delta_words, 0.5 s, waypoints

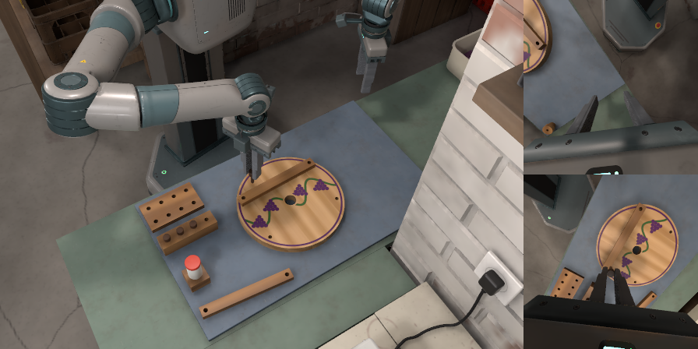R -29 1033 747, -1 100 -1, 81 0 -59, 16. L 274 1032 1056, 0 100 0, -7 0 100, 61. Base. Camera 1966, 0 81 58, 100 1 0

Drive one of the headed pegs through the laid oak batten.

R right 141 down 12 away 93 tipaway 0 close 8 L away 1 tipaway 0 B500500500
